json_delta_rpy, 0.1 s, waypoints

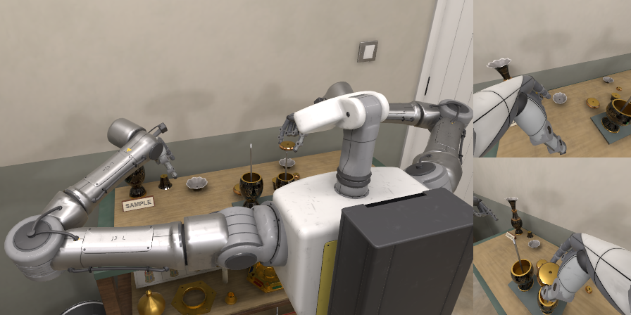R 531 -68 1046, -17 47 -87, 94 34 0, 35, tips 13 14 134, 16 81 135, 7 49 68, -11 46 60. L 532 320 1035, -1 -50 -86, -100 0 0, 66, tips 10 5 134, 16 -107 135, 7 -47 80, -11 -43 71. Base. Camera -466 381 1593, 85 -23 -48, -27 -96 -3

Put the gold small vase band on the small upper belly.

{"right": {"position": {"x": 2.4, "y": 2.9, "z": -15.9}, "rotation": {"roll": 0.2, "pitch": 0.2, "yaw": -0.2}, "grip": 0.19, "thumb": {"thumb_x": 0.0, "thumb_y": 22.9, "thumb_z": -3.4}, "index": {"index_x": 2.1, "index_y": -22.0, "index_z": -5.0}, "middle": {"middle_x": 0.0, "middle_y": -0.2, "middle_z": 0.7}, "ring": {"ring_x": 0.3, "ring_y": -0.2, "ring_z": 0.2}}, "left": {"position": {"x": 0.3, "y": -0.9, "z": -0.1}, "rotation": {"roll": 0.1, "pitch": 0.0, "yaw": 0.0}, "grip": 0.64, "thumb": {"thumb_x": -0.2, "thumb_y": 0.0, "thumb_z": 0.0}, "index": {"index_x": 0.4, "index_y": -0.7, "index_z": -0.1}, "middle": {"middle_x": 0.0, "middle_y": 0.0, "middle_z": 0.1}, "ring": {"ring_x": 0.0, "ring_y": 0.2, "ring_z": 0.1}}, "base": {"forward": -0.1, "left": -0.1, "turn_left": 0.0}}
